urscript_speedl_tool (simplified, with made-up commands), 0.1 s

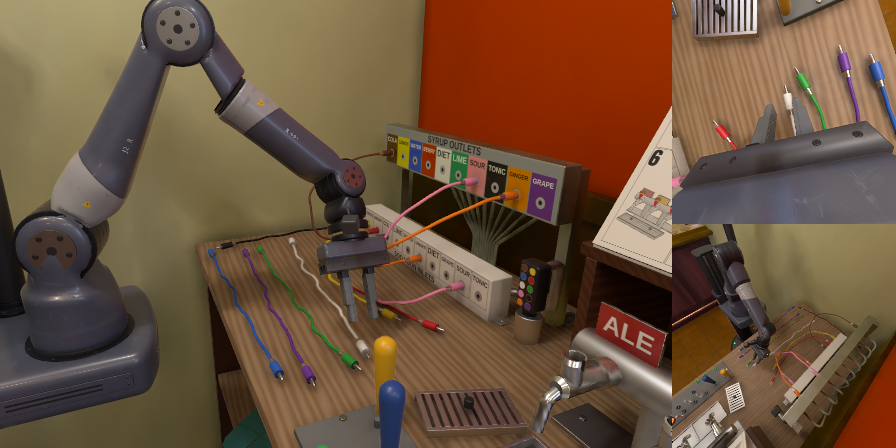R 45 392 697, 17 87 -47, -94 0 -34, 25. Base. Camera 1335, 0 32 95, 100 0 0

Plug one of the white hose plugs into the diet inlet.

speedl(in_tool([0.001, 0.012, 0.041, -0.05, 0.00, 0.07]), a=5)
rq_move(210)
set_base([0.000, 0.000, 0.00])
